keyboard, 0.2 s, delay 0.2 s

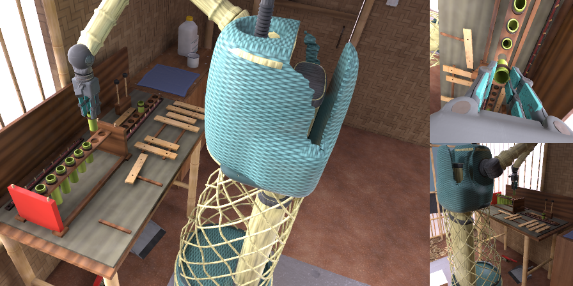R -414 783 1081, 1 100 1, -95 0 33, 29. Base. Camera 1084, 6 64 77, 99 -10 0

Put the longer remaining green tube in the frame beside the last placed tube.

> f5 x6
